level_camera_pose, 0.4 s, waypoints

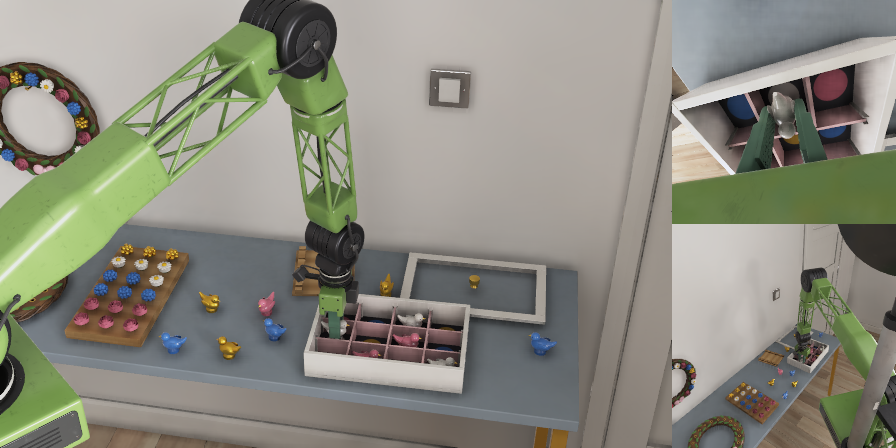R -21 1303 1523, 0 100 -1, 19 1 98, 25. Base. Camera 1339, -1 56 83, 100 2 0
R495826631500600499519501598025 B500500500

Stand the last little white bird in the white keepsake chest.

R495830631500600499517501599019
